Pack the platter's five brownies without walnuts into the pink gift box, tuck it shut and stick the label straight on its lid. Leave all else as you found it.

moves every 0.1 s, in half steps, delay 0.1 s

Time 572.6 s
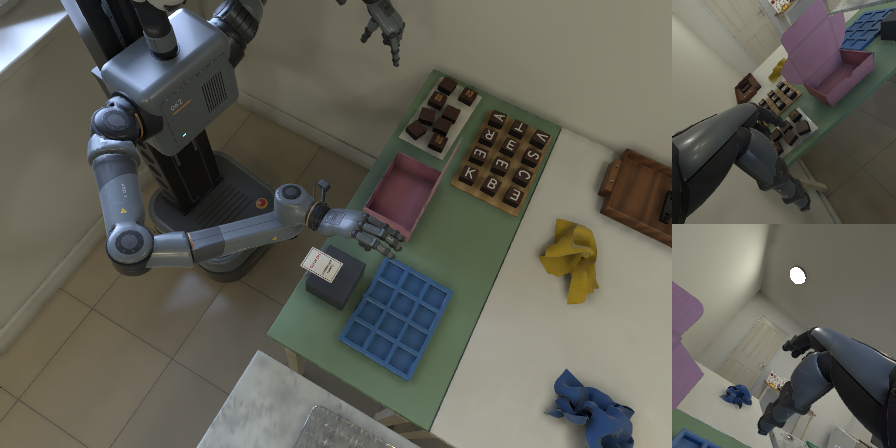C564 R528741349574551456543414474096t517487622i529606623m506607625r482607621e397737345 L537744496499600500422500563071t517513622i529395624m506456577r487461570e464735574

L516522485501502498500t500490502i499515502e515512494
Re500500500 L527532478503502495500t500490501i499515501e521504492
L530538474505502494500t500488500i499513500
L523530479t500488500i500504500
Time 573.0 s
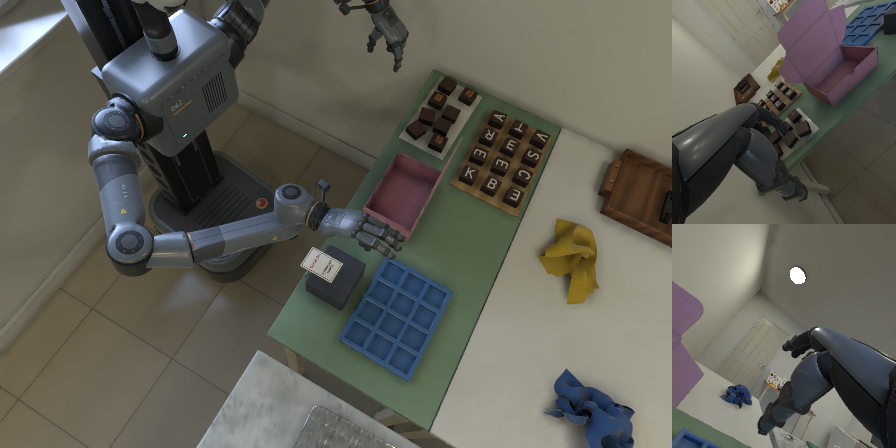C564 R528741349574551456543414474096t517487622i529606623m506607625r482607621e397737345 L542751492502600502423500564050t517501624i527413625m506456575r487460567e468735572

L509514489t500493500i500504500
L501502498t500493500i500502500
L500500500t500497500i500505500m500500499r500500499
Lt500499500i500501500m500500499r500501500
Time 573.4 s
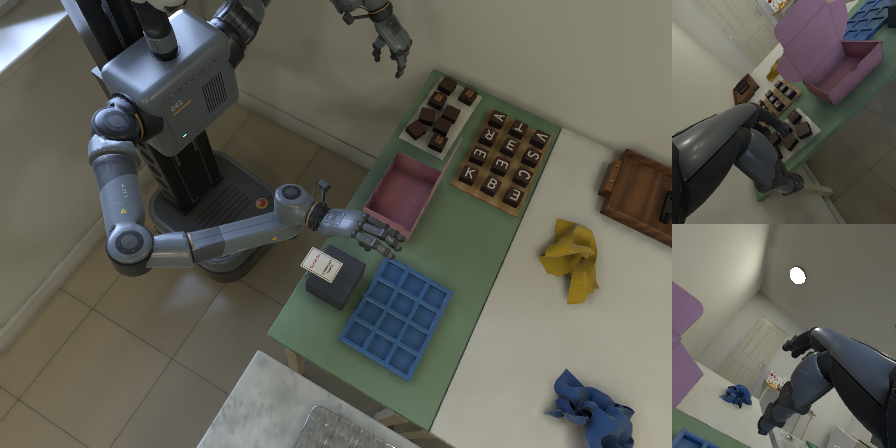C564 R527741349574551456543414474096t517487622i529606623m506607625r482607621e397737345 L544753491503600503423500564038t517492623i527418625m506456575r487460566e469735572

Lt500499500i500502500r500501500
L504502499t500495500i500505500m500500498r500500498
L510508499t500501500i500501500m500500501r500499500e508508498
Re498502501 L516516497498498499500t499500500i500498500m500500501e511518495
L524524495e511520495
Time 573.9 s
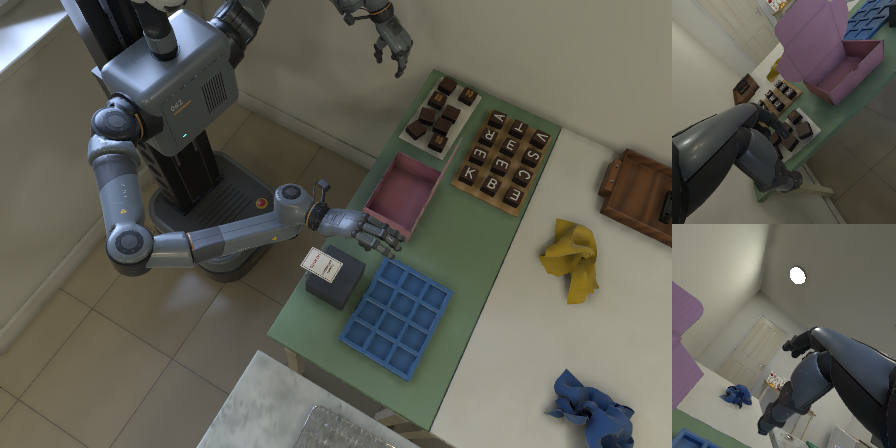C564 R527741349574551456543414474096t517487622i529606623m506607625r482607621e397737345 L545754490503600503423500564036t517490624i527420625m506456574r487460566e470736571

L530530489498498499500e518520491
L533538486499498498500e525532486
Re500492500 L536542481499498498500e528532483
L539546476499498498500e530532481
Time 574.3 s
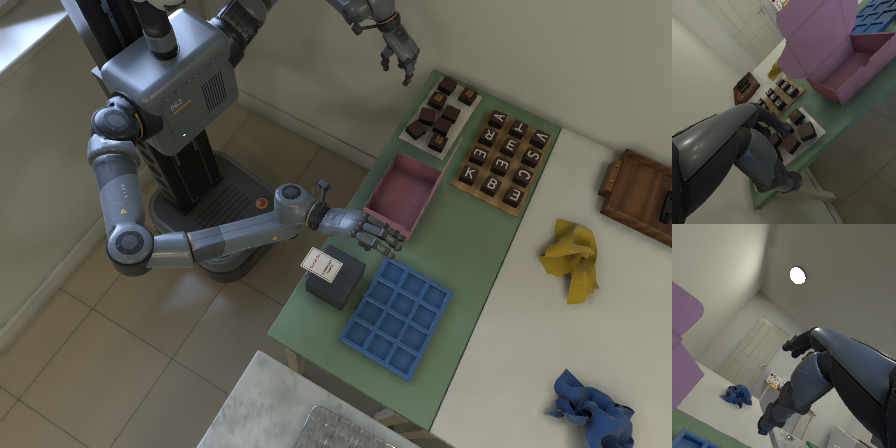C564 R528742349574551457543414474096t517487622i529606623m506607625r482607621e397737345 L552762488504600502422502562037t516490623i527417625m506456575r487459567e475742568

L540548472501500496500e531530478
L536552466503502495500e532528476
L534552461505502494500e534528473
L531550457507504494500e535526471
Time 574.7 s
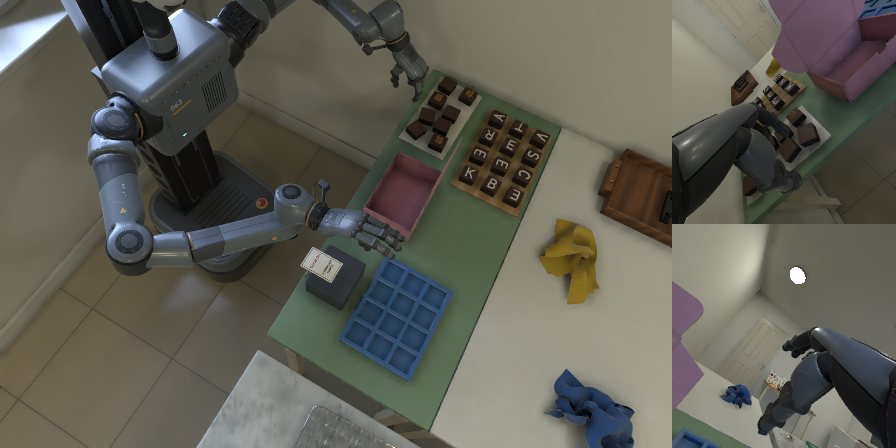C564 R527741349574551456543414474096t517487622i529606623m506607625r482607621e397736345 L561772482506600504422503562037t516490623i527417625m506456575r487459567e483748563

L527546457507506494500e535522469
L524540460508506491500e529518473
L518534463508506491500e526516474
L513528467507506494500e521508479
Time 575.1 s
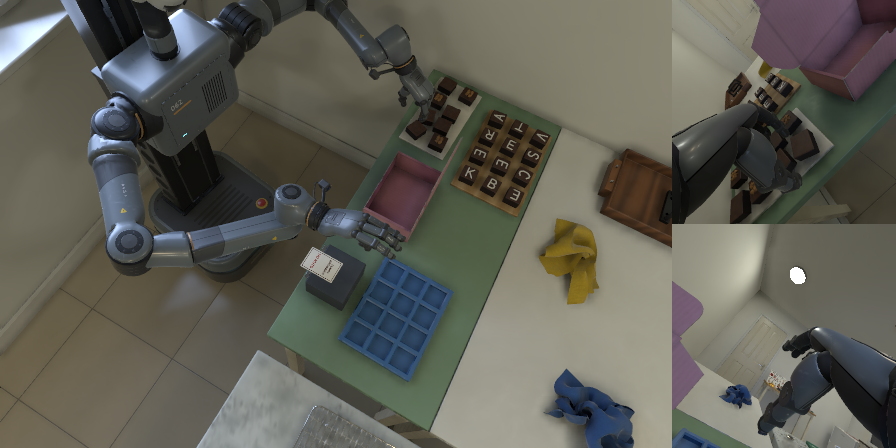C564 R528741349574551456543414474096t517487622i529606623m506607625r482607621e397736345 L567782473512599510424502565037t516490623i527417625m506456575r487459567e490751556

L510522472505504494500
L509516481503504495500
L505508488501502496500
L501504496501500498500
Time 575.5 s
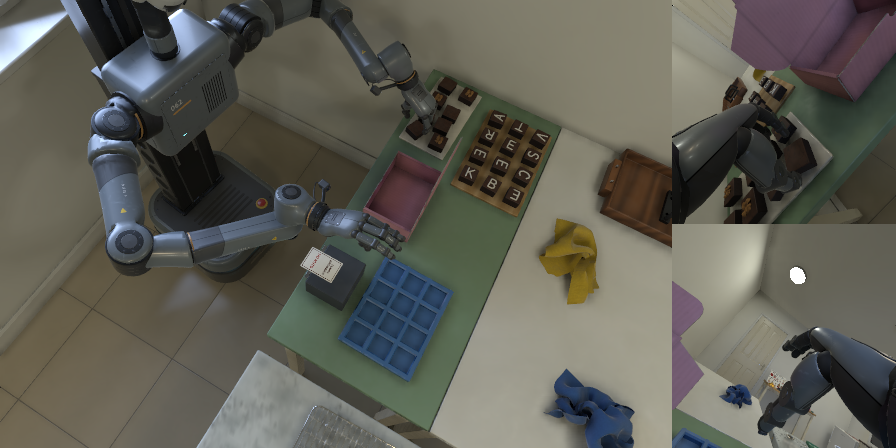C564 R528741349574551456543414474096t517487622i529606623m506607625r482607621e397736345 L570786468516598513426503568037t516490623i527417625m506456575r487459567e493752553

L499500498
hold
hold
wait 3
L499500502
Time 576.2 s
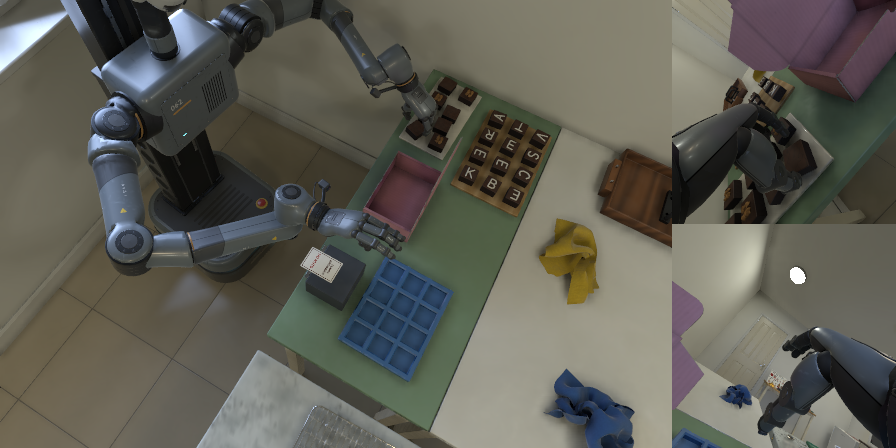C564 R528741349574551456543414474096t517487622i529606623m506607625r482607621e397736345 L570786468516598513426503567037t516490623i527417625m506456575r487459567e493752553

hold
L500498500
hold
hold
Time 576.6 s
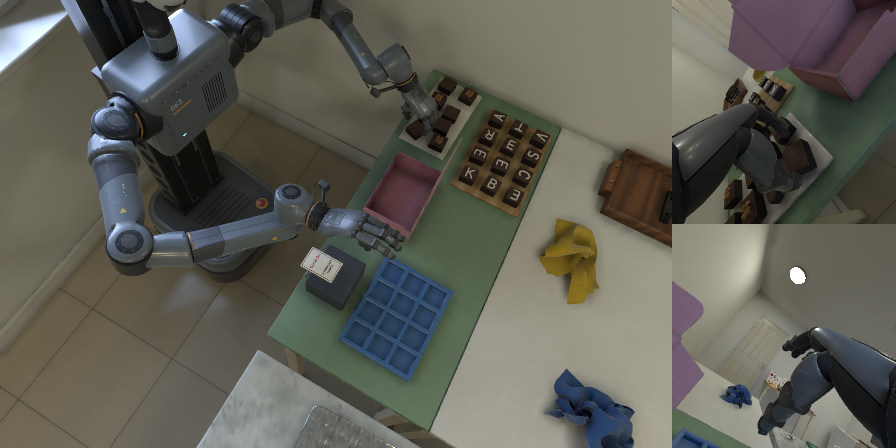C564 R528741349574551456543414474096t517487622i529606623m506607625r482607621e397736345 L570786468516598513426503567037t516490623i527417625m506456575r487459567e493752553

L504500507
L508500512500498500500
L505500509
hold
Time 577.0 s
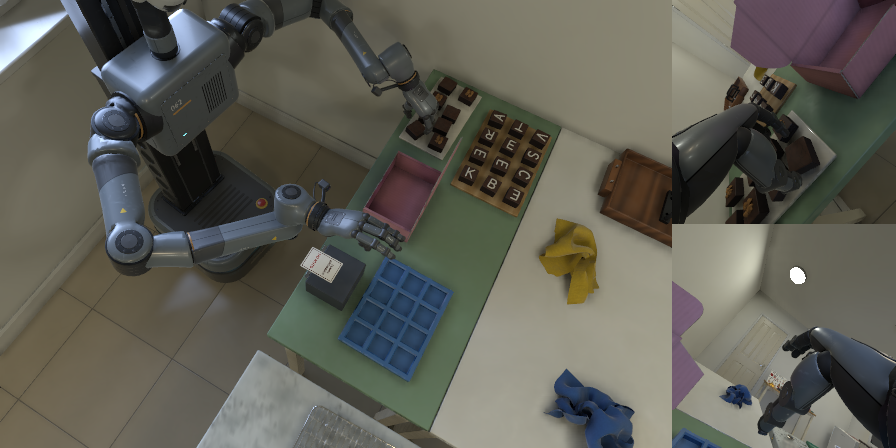C564 R528741349574551456543414474096t517487622i529606623m506607625r482607621e397736345 L571786470516598514426503567037t516490623i527417625m506456575r487459567e493752553

L500500500
hold
L500502500
L500510500
L500520500
L498524501
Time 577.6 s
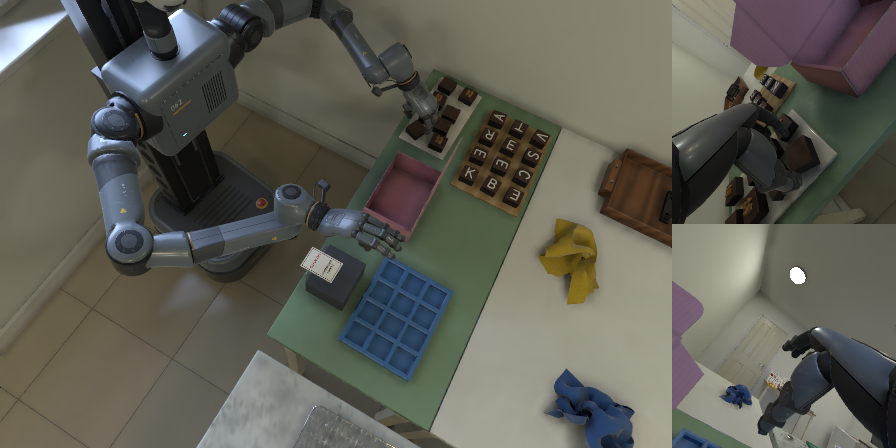C564 R527741349574551456543414474096t517487622i529606623m506607625r482607621e397736345 L571788470516598514426503567037t516490623i527417625m506456575r487459567e492753553

L498524501
L500518500
L500512500
L500506500
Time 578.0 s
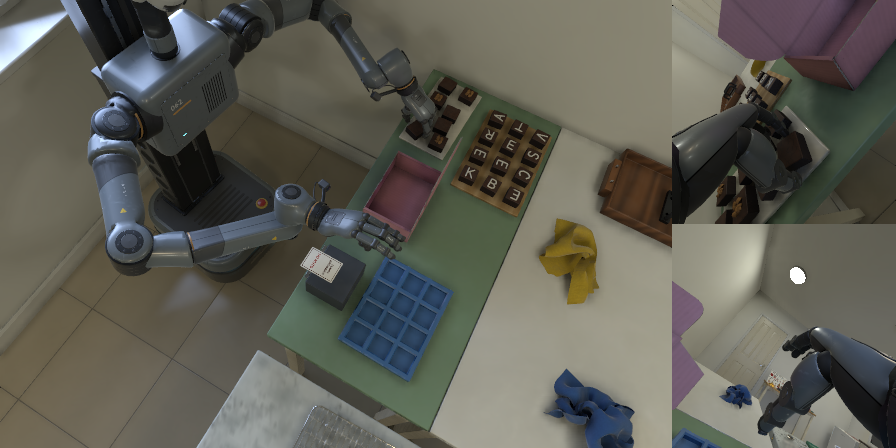C564 R528741349574551456543414474096t517487622i529606623m506607625r482607621e397736345 L571792470516598514426503567037t516490623i527417625m506456575r487459567e492755553

hold
L500500500
hold
Lt501498500i500503500
Lt501495500i500505500
hold
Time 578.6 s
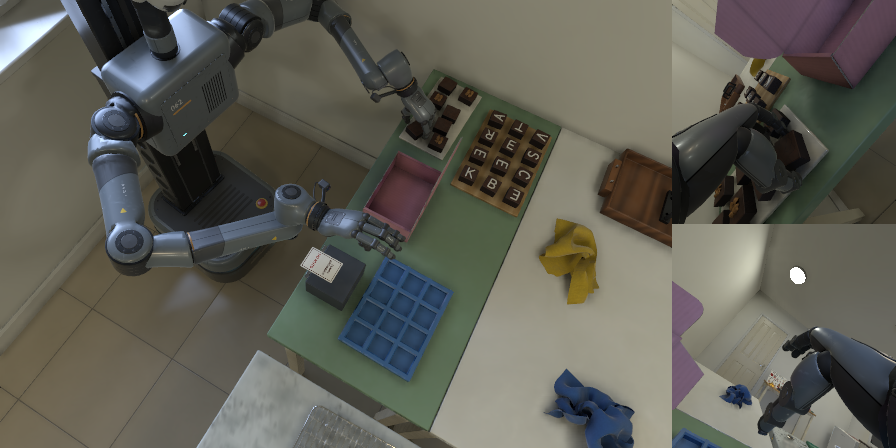C564 R528741349574551456543414474096t517487622i529606623m506607625r482607621e397736345 L571793470516598514426503567036t517490623i527419625m506456575r487459567e492755553

Lt500496500i500505500
Lt500497500i500505500
Lt500497500i500505500
Lt500497500i500505500
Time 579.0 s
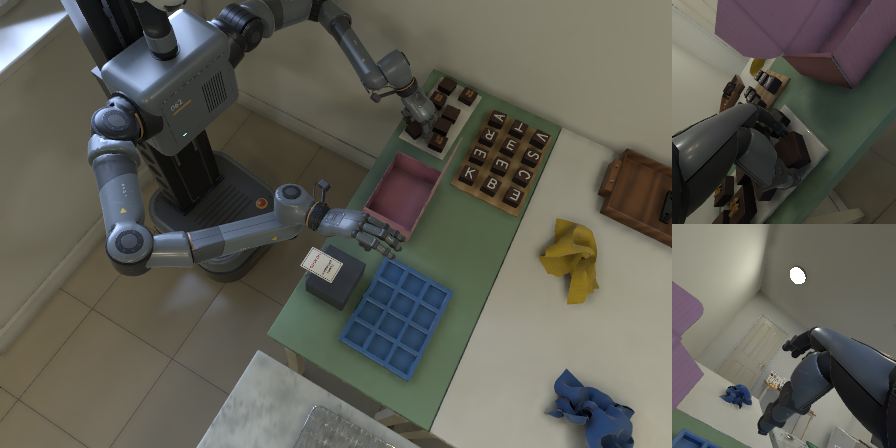C564 R528741349574551456543414474096t517487622i529606623m506607625r482607621e397736345 L571793470516598514426503567028t517485624i526425625m506456575r487459567e492755553

Lt500499500i500502500
Lt500495500i500505499m500500498r500500498
Lm500500497r500500497
Lt500493499i499506499
Lm500500497r500500497
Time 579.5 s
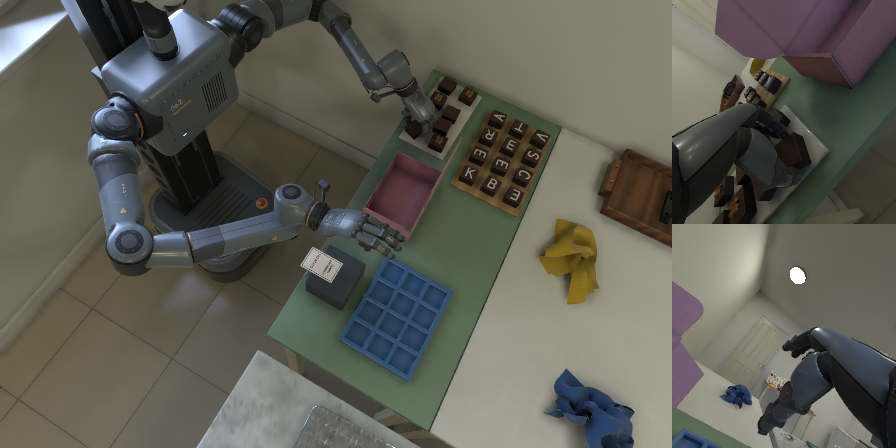C564 R528741349574551456543414474096t517487622i529606623m506607625r482607621e397736345 L571793470516598514426503567026t517484624i526427625m506456573r487459564e492755553

Lm500500497r500500497
Lt501495500m500500497
Lm500500497r500499498
hold
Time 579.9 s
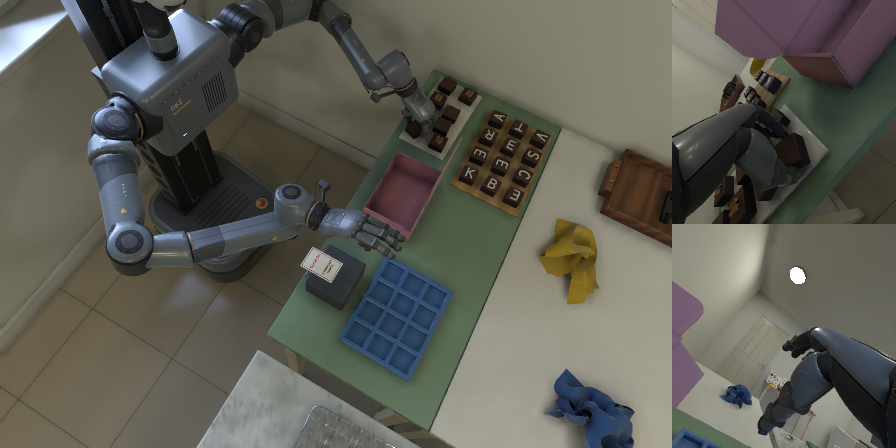C564 R528741349574551456543414474096t517487622i529606623m506607625r482607621e397736345 L571793470516598514426503567024t516483623i526428625m506456569r487459561e492755553

L499494498
L498466492500498500500
L494438481500496500500
L483436451501494502500t501494499i499506499m500500499r500500499
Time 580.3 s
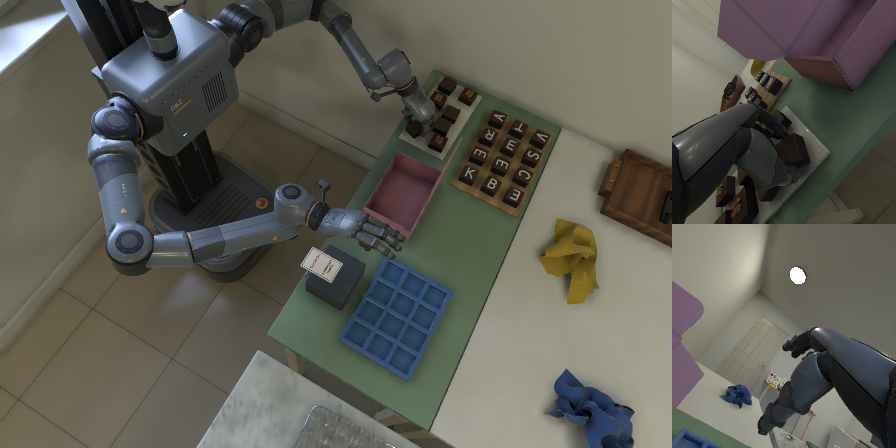C564 R528741349574551456543414474096t517487622i529606623m506607625r482607621e397736345 L571788469516598514425503566024t517482624i526428625m506456568r487458560e494753552

L473450422501490502500
L469460409500488500500
L468466405500488500500
L467476403500486500500
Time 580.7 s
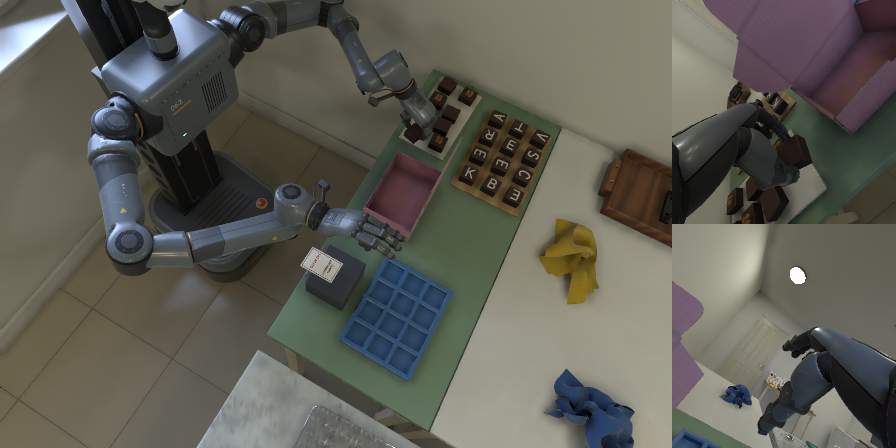C564 R528741349574551456543414474096t517487622i529606623m506607625r482607621e397736345 L565777452515598515420503560023t517481623i526428625m506456567r487458559e504754539

L467488401500486500500
L467496401500488500500
R500500500 L468498405500490500500
L467498408498488501500
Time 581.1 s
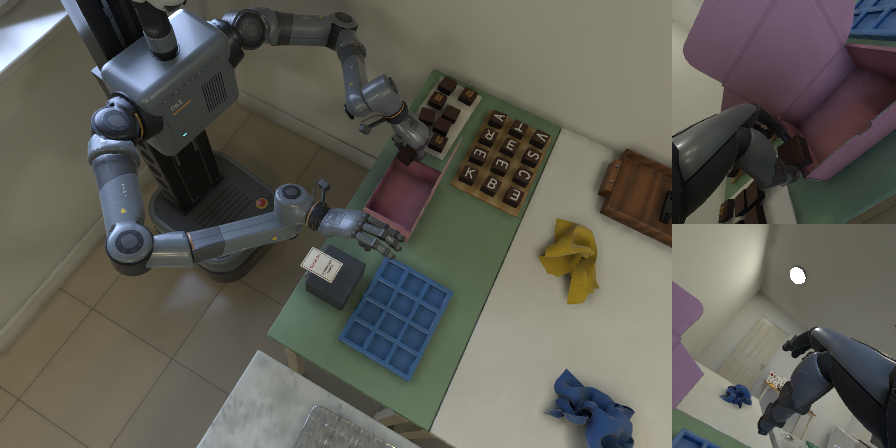C564 R528741349574551456543414474096t517487622i529606623m506607625r482607621e397736345 L557775431513598517414503551023t517481623i526429625m506456567r487458559e511758517

L467500408498488501500
L468500407500488500500
L470500411500488500500
L468500413500490500500
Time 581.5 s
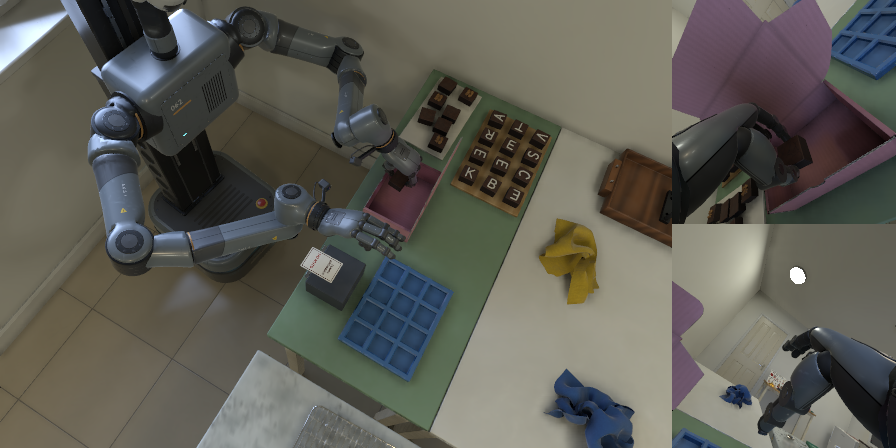C564 R528741349574551456543414474096t517487622i529606623m506607625r482607621e397736345 L550775411511598518410503542022t517481623i526429625m506456567r487458559e513759496

L470500419500490500500
L483500449
L494500481
R501498504 L500500500
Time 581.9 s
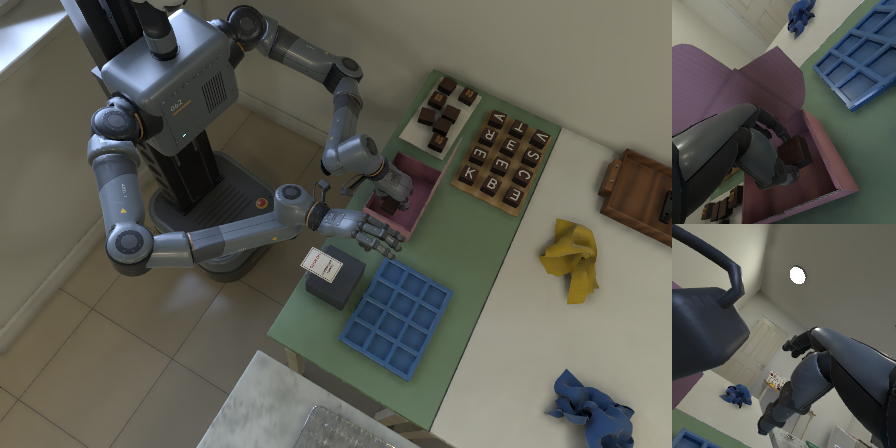C564 R527742349574551456543414474096t517487622i529606623m506607625r482607621e397736345 L545775397511598519407503537022t517481623i526429625m506456567r487458559e511758483

hold
hold
hold
L500518506500498500500
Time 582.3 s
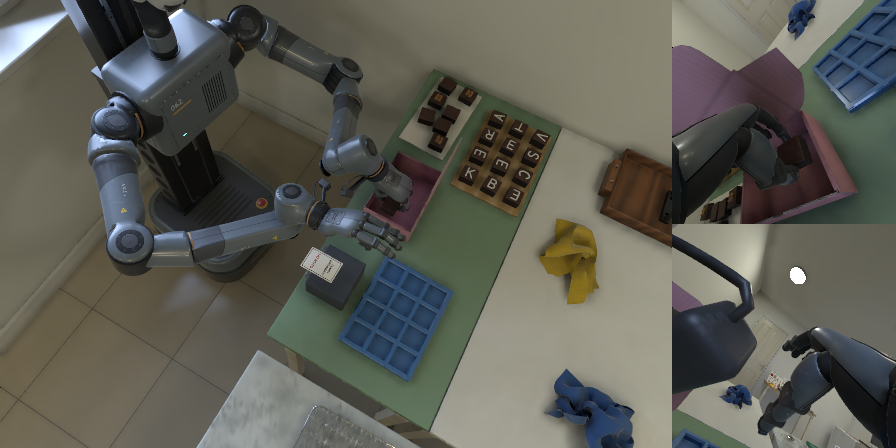C564 R528741350574551456543414474096t517487622i529606623m506607625r482607621e397736345 L545775397511598518407503537022t517481623i526429625m506456567r487458559e511758484

L500540513
R500500500 L501562510
L501572504e492524517
L498562501e495518512
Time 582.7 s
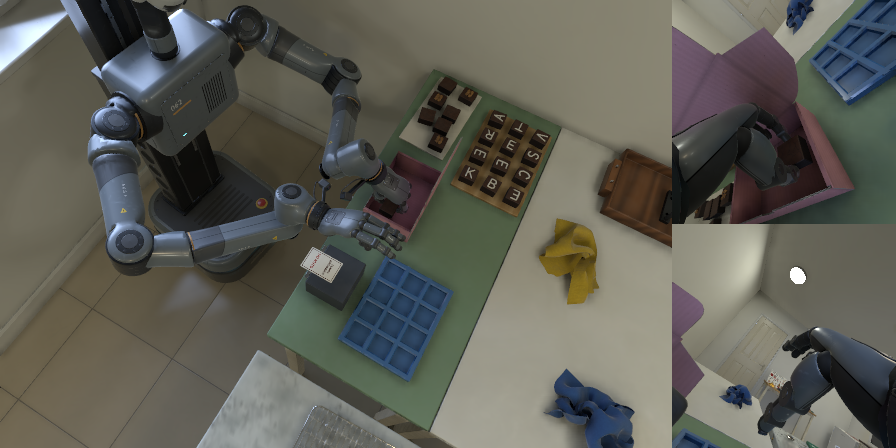C564 R528741350574551456543414474096t517487622i529606623m506607625r482607621e397736345 L546785399510598519407503537022t517481623i526429625m506456567r487458559e510763487

L498540501
L498522501
L500508500
L500506500
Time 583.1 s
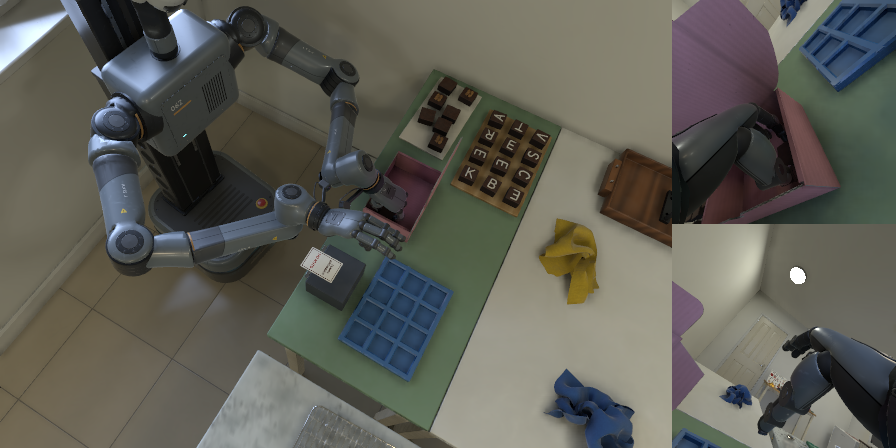C564 R528741349574551456543414474096t517487622i529606623m506607625r482607621e397736345 L546793399511598519407503537022t517481623i526429625m506456567r487458559e509765488

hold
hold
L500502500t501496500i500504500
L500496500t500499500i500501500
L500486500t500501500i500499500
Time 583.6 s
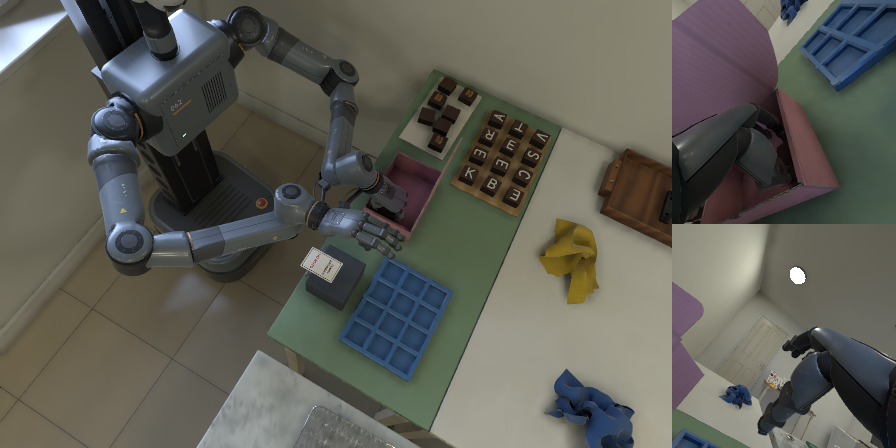C564 R528741349574551456543414474096t517487622i529606623m506607625r482607621e397737345 L546793399511598519407503537023t516482624i526429625m506456567r487458559e509765488

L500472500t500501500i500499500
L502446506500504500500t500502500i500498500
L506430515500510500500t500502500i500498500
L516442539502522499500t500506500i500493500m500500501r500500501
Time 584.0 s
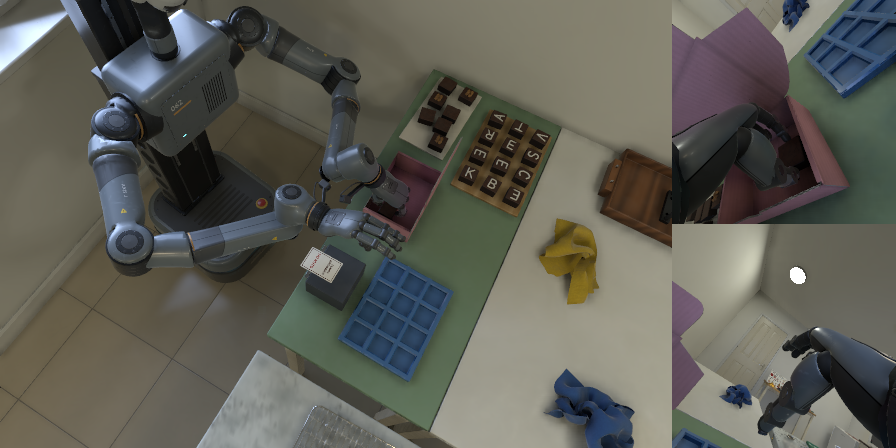C564 R528741349574551456543414474096t517487622i529606623m506607625r482607621e397737345 L546782400511598518408503540026t516484624i526427625m506456567r487458559e511762489

L527462565502532499500t501507500i501491500m500500504r500501504
L531476578502536499500m500500506r500501505e509484600
R501500504 L531480578500536500500t500503500m500500506r500501505e502480599
L531480576500536500500t500501500i500498500m500500504e495480595
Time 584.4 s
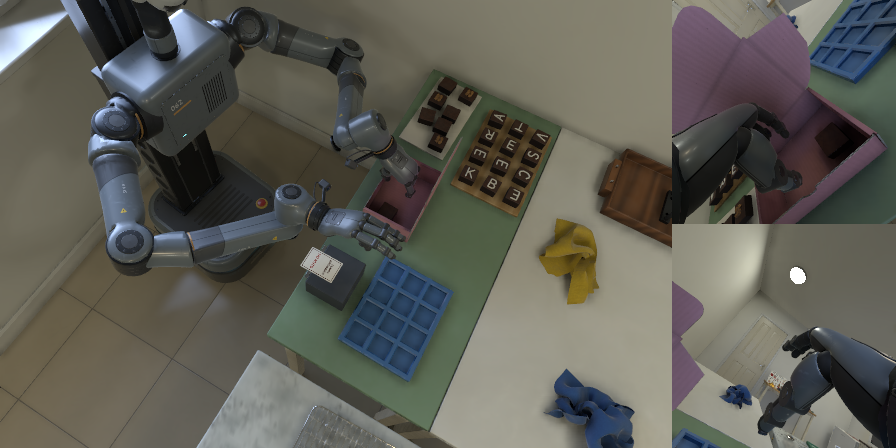C564 R528741350574551457543414474096t517487622i529606623m506607625r482607621e397737345 L553776415516597516422502562037t517490624i527418625m506456572r487459564e513759509

L528480575502536501500r500500502e489478589
R499498498 L528484575502536501500m500500501e484474582
L530488574502536499500m500500501r500500501
L531492576502536499500
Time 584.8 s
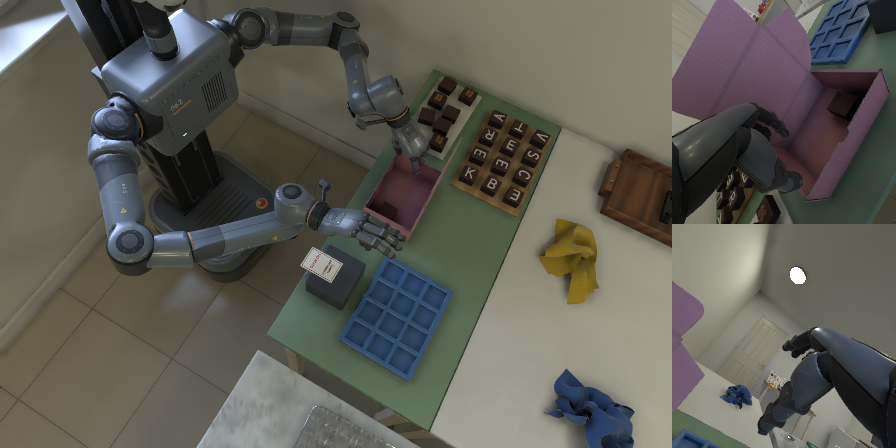C564 R528741349574551457543414474096t517487622i529606623m506607625r482607621e397736345 L559773432519597513442501582038t517491624i527417625m506456574r487460566e509753528

R498500501 L531496576502536501500
L531502578502536501500
L531508578502536499500
L531514576502536499500
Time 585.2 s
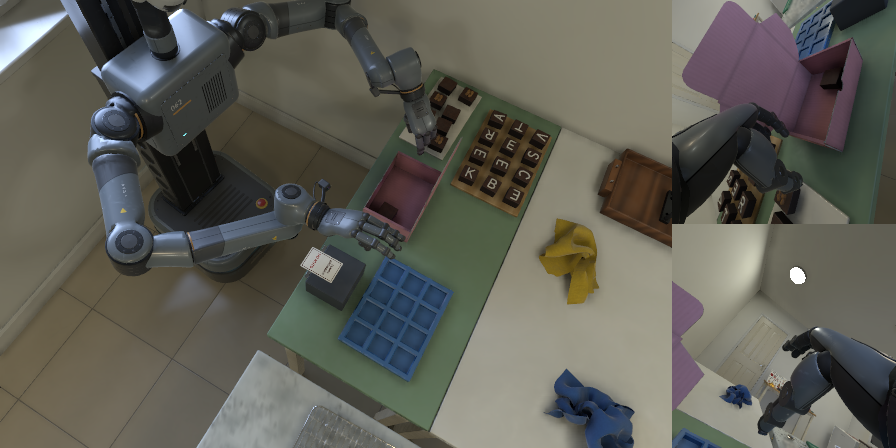C564 R527741349574551456543414474096t517487622i529606623m506607625r482607621e397736345 L566773449521597508467499594038t517491624i527417625m506456575r487460567e503748542

L530518574502536501500
L530522574502536501500
L530524574504536499500
L530526574504536499500
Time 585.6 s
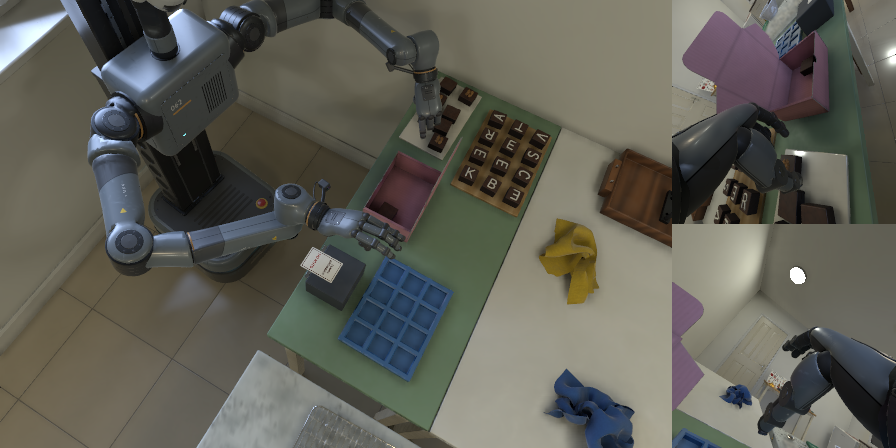C564 R528741350574551457543414474096t517487622i529606623m506607625r482607621e397736345 L573777465523597504494498600038t517491624i527417625m506456575r487460567e500747547

L530528574502538501500
L530528573502536501500
L527524565504532501500
L516514541504520501500
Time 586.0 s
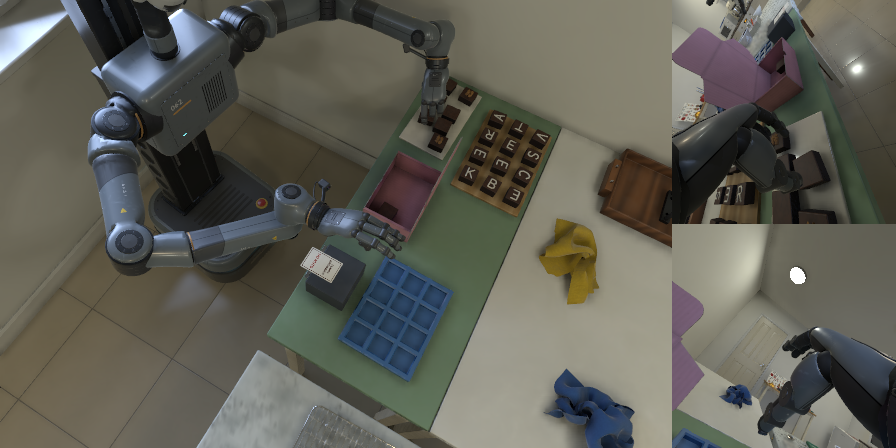C564 R528741350574551456543414474096t517487622i529606623m506607625r482607621e397736345 L579783480522598499521496598038t517491624i527417625m506456575r487460567e500749545

L505504517502508499500
hold
hold
hold
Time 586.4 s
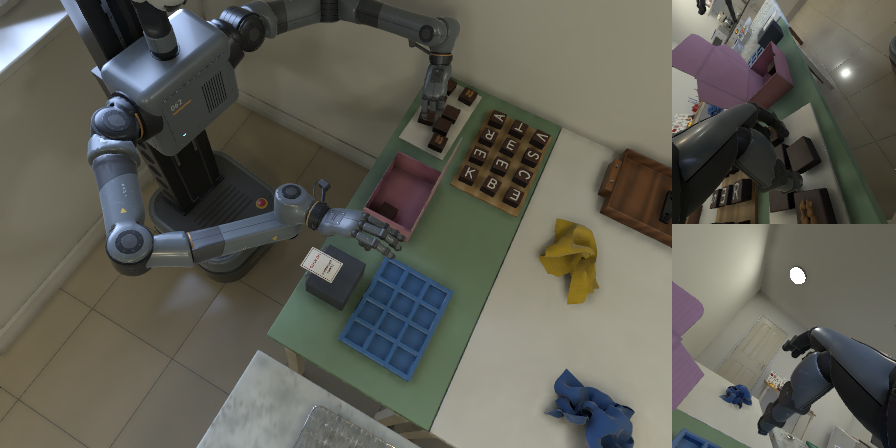C564 R527741350574551456543414474096t517487622i529606623m506607625r482607621e397736345 L580783482522597499524496597038t517491624i527417625m506456575r487460567e501749545

hold
L502510493500494500500
L503516489500490500500
L502514493502492501500
hold
